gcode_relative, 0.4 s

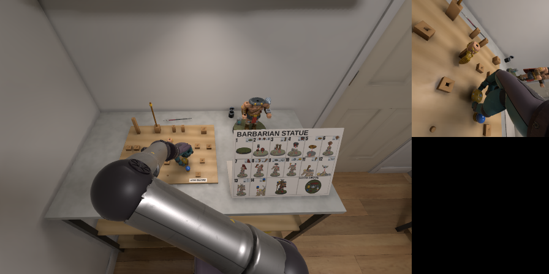R 522 240 32, -7 -25 -97, 97 -26 0, 18, tips 15 24 125, 15 69 126, 6 43 75, -10 40 66, -21 39 60. Base. Camera 20 154 759, 66 -2 -75, -3 -100 0

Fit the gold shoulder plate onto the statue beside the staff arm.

G91 G1 X0.0 Y0.0 Z0.0 A0.0 B0.0 C0.0 S0.0
M100 (thumb) 1.0 23.3 -6.3
M100 (index) 2.0 -15.8 -6.3
M100 (middle) 0.1 -0.5 -3.0
M100 (ring) 0.1 -0.4 -2.8
M100 (little) 0.3 0.5 -3.2
